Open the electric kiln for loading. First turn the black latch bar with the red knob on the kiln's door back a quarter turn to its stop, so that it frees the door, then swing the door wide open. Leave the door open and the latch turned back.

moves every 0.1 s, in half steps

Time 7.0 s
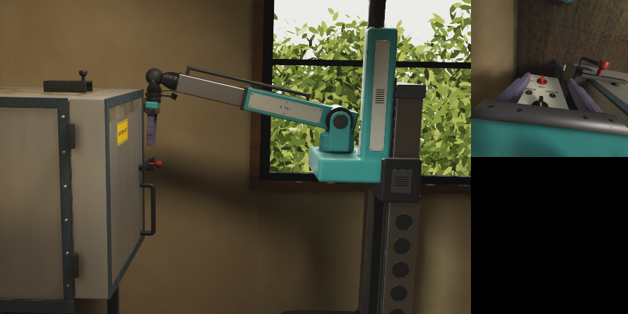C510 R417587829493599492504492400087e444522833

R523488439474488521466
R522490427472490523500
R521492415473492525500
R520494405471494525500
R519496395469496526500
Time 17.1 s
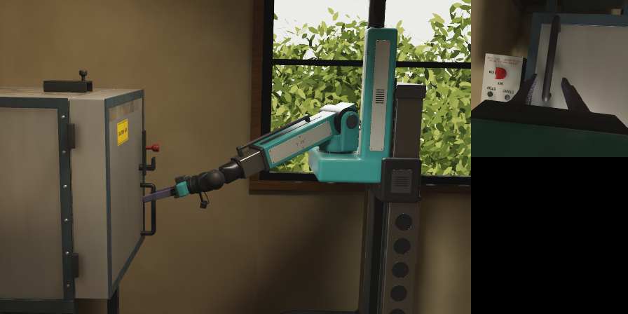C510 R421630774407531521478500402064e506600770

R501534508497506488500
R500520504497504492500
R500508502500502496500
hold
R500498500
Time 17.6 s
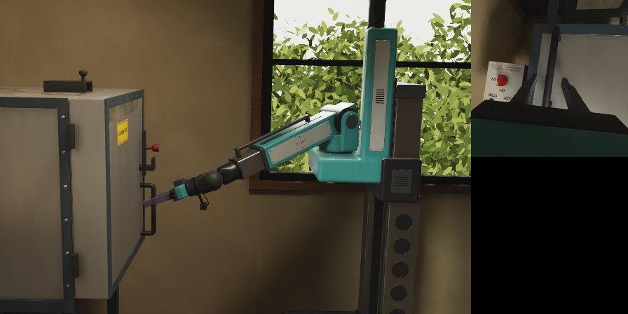C510 R421635775410537523475500403064e504601769

hold
hold
R500500500500500500460
R500500500500500500460
R500500500500500500460
R500500500500500500460
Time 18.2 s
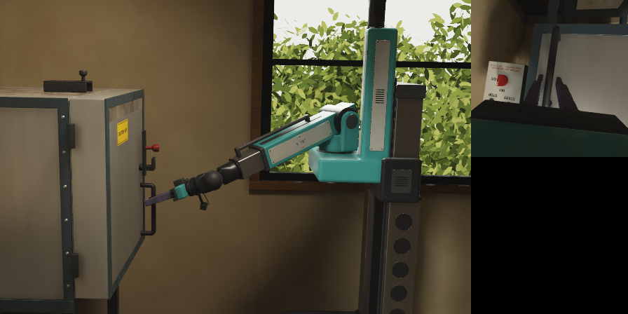C510 R421635775410537523475500403024e504600769

R500500500500500500479
hold
hold
hold
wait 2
R504500496500500500493
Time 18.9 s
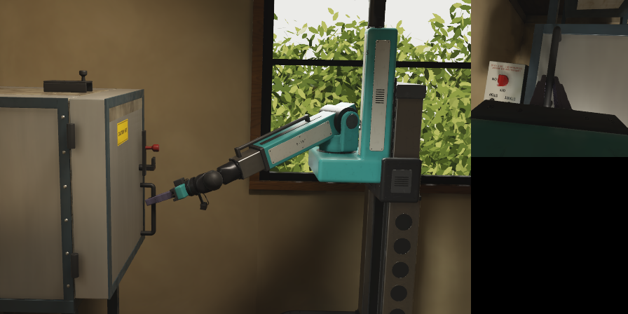C510 R421635775410537524475500403018e505600770

R517500492500500500504
R535500486500502500500
R554500480500504500500
R567500472500504500500
R581500465500504500500
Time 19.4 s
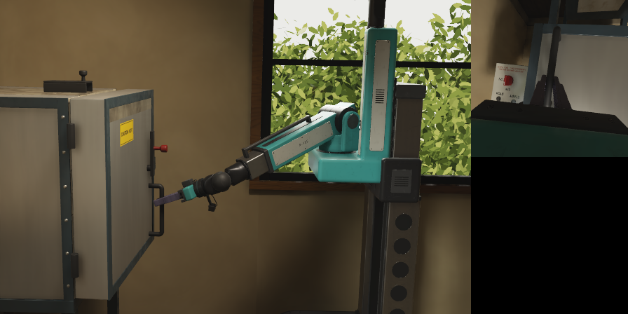C510 R431635772411537527471500404018e513600765

R590500458500504500500
R597500449
R596500443500502500500
R594500439500502500500
R591500434
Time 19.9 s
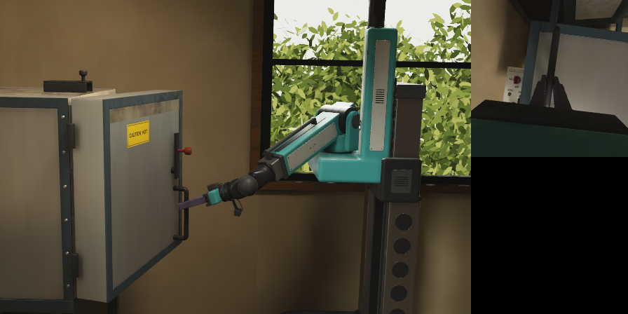C510 R456635760412536532466500406018e534600754

R589500430500500498500
R586500424
R582500421500498500500
R577500417
R575500413
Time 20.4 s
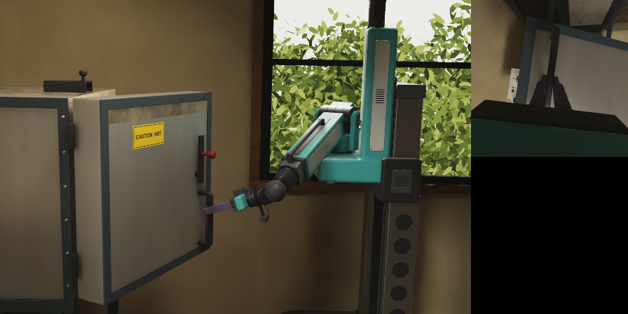C510 R480635742413536533464500407018e553600738

R570500408
R566500404500494500500
R561500401
R557500397500492500500
R553500396500492500500
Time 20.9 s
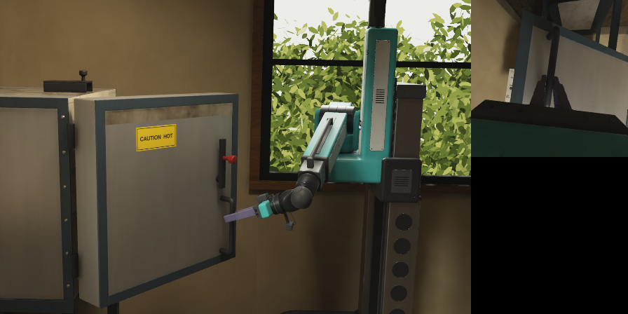C510 R499635719412536532466500406018e568601718

R548500392500490500500
R542500391500490502500
R538500389500492502500
R534500388500492502500
R529500384500490500500
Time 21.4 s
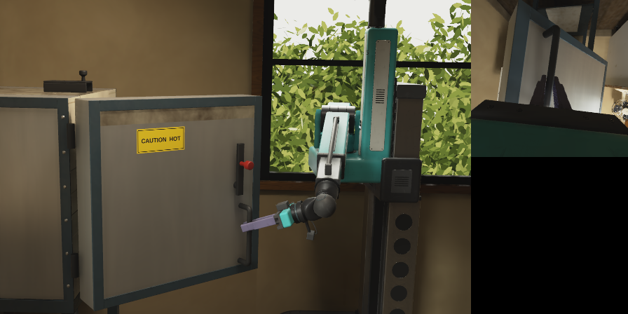C510 R512635692410535527471500404018e580602696

R525500384500488502500
R519500385502490502500
R515500384500490502500
R511500382500488502500
R507500383500488502500
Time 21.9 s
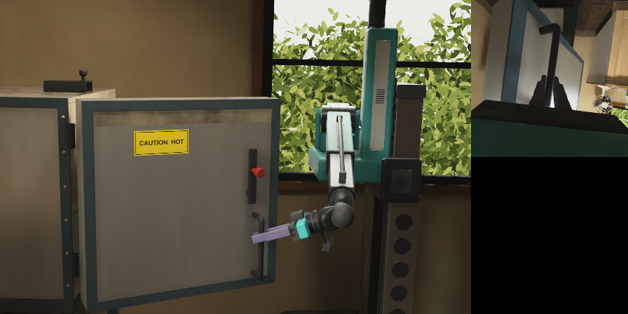C510 R519635665408534521478500402018e587604672

R503500381500488502500
R499500383500488500500
R496500388500486502500
R493500398502488502500
R492500410500490502500
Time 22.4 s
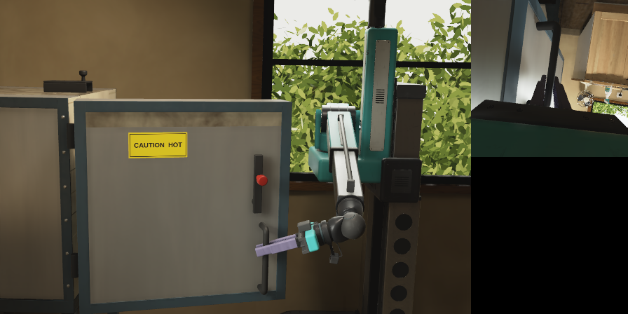C510 R520635633406532511488500401018e588606650

R491500420500490500500
R491500433502492500500
R492500445502494500500
R493500456
R494500468500496500500
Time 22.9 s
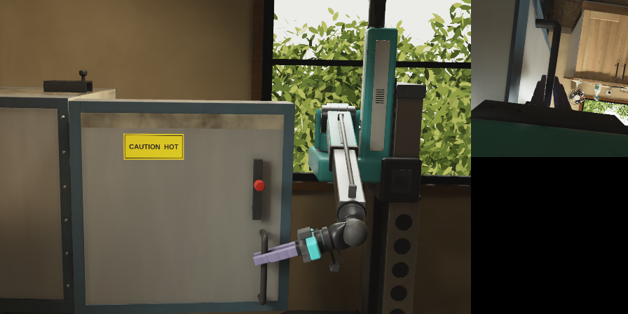C510 R518635616405531505494500400018e587606637

R498500484502496500500
hold
R500500500
hold
R500500500502500500522
hold
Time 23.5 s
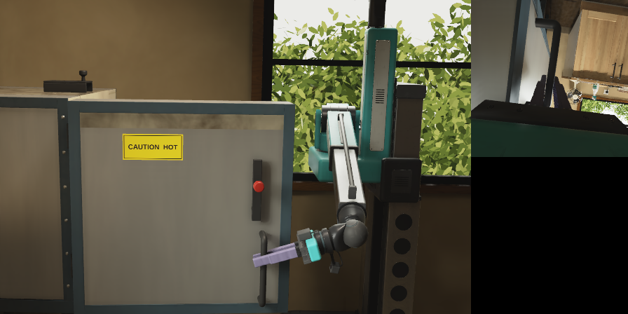C510 R517634614405531504496500400018e587606636

hold
hold
R500500500500500500500
hold
R504500500
R520500500
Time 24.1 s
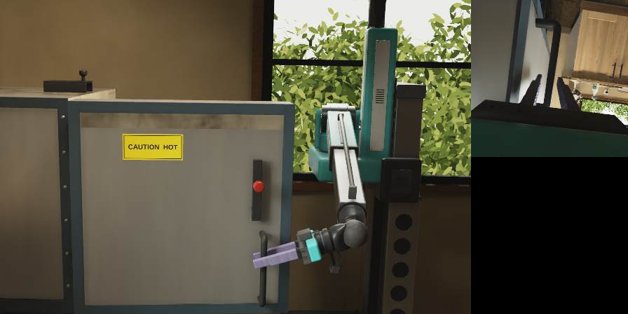C510 R517635614405531504496500400040e587606635

R540500500
R562498497
R578498499500498500500
R593498504500496500500
R594498516500494502500
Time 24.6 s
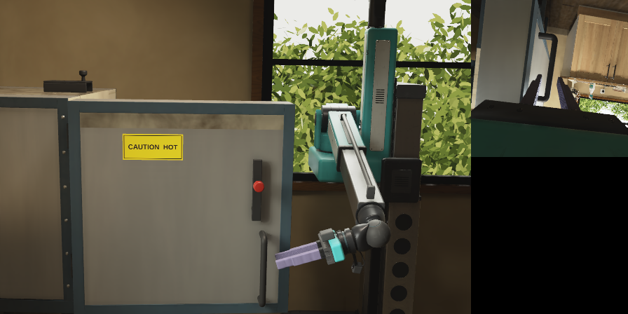C510 R535634614405531503497500400040e602606637

R581496537500490502500
R561496562500486502500
R533494581500484502500
R510496587500484504500
R496498591500484504500
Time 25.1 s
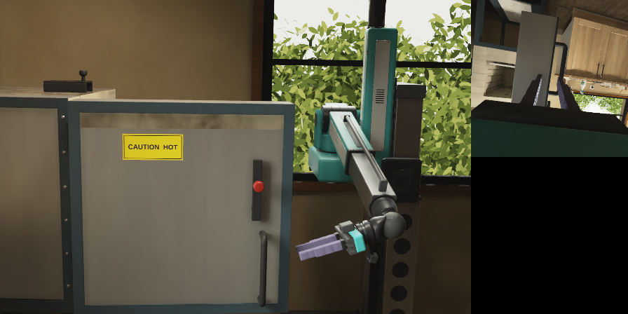C510 R549633631405528490510500401040e615606661

R490498592498484502500
R486496592498484502500
R482496593500484504500
R473496587500482504500
R465496582498480504500
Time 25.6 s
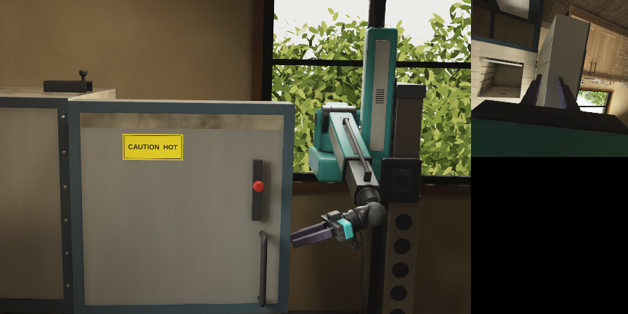C510 R545633655407526475526500404040e610606696

R454494553498482502500
R439496513500486502500
R436498483500492502500
R445498476
R467498471498498502500
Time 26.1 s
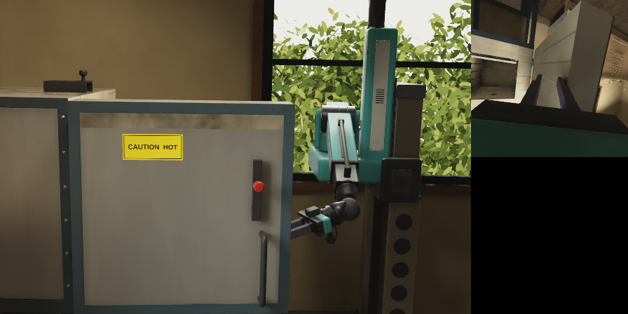C510 R531632659410524464537500407040e596605707

R483498458
R496498442498496504500
R498498428499496506500
R498498414497496508500
R495498400495496509500
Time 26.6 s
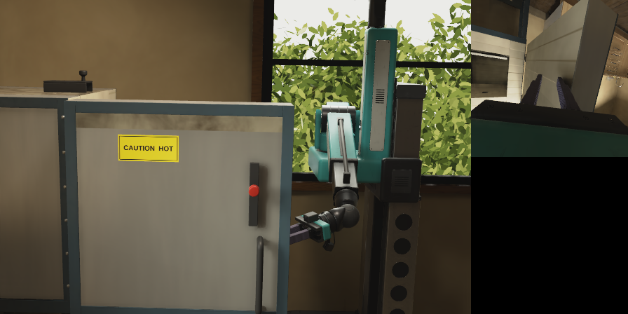C510 R528631643410519461539500408039e594609693

R492496394495496509500
R488496395497496508500
R485496403497496508500
R484496409497496506500
R483498421497496506500
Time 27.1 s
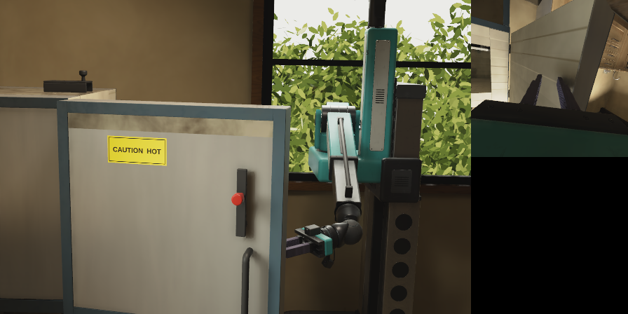C510 R525630617410510459542500409040e591614669

R484498431497498506500
R484498443496498504500
R485498453
R488498463498498502500
R491500473498500504500
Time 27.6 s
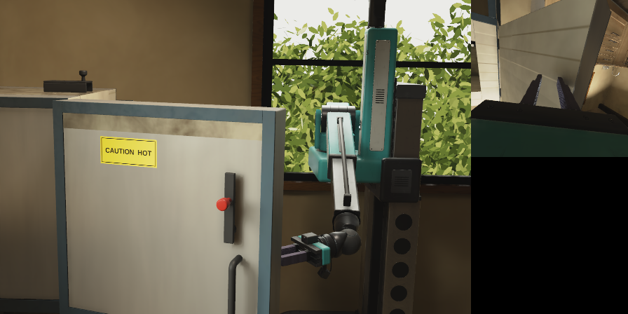C510 R521630602410506457543500410040e587617655

R494500483
hold
hold
hold
hold
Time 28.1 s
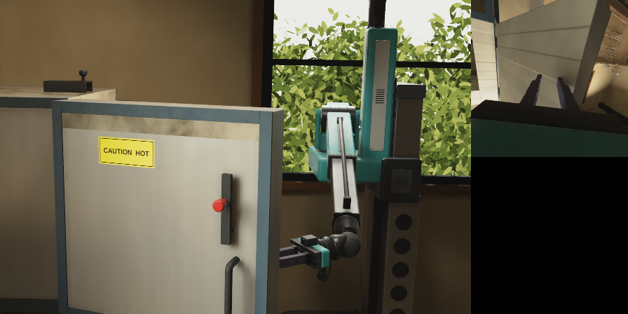C510 R520630600410504458543500409040e587618653

R515500508
R534500516
R553500524
R564500529
R568500533
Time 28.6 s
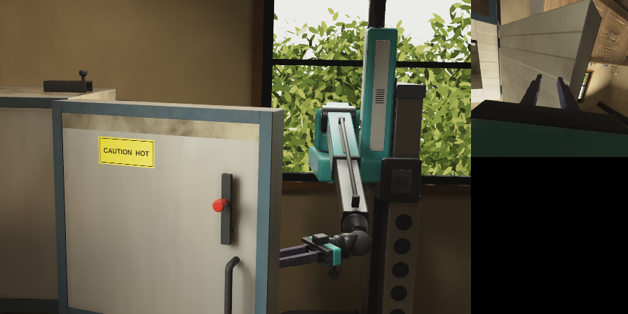C510 R530630604410505457543500410040e595618658

R568500533500498500500
R562500529
R553498526
R541500522
R530500517
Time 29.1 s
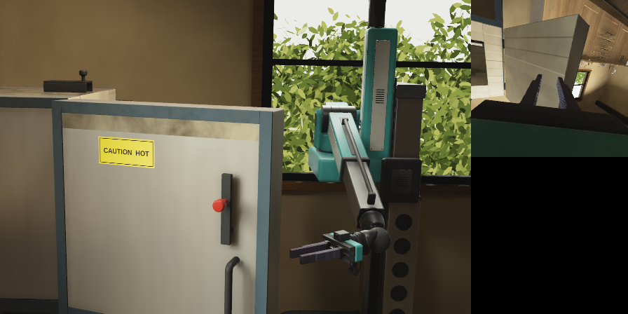C510 R546630612410505456544500410040e609618666

R517500508
hold
R500500500
hold
hold
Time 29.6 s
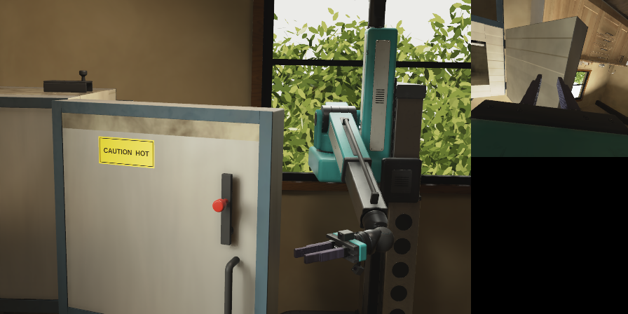C510 R548630613410505457543500410040e611618667

hold
hold
hold
hold
hold
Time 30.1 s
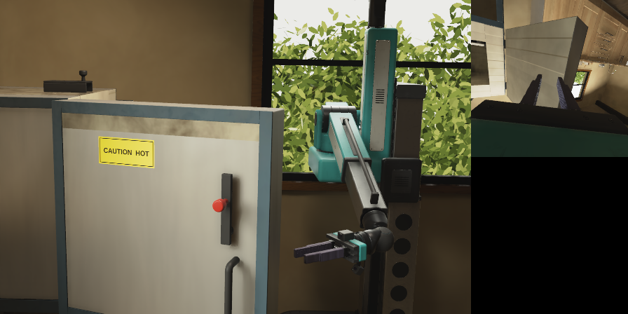C510 R548630613410505457543500410040e611618667

done
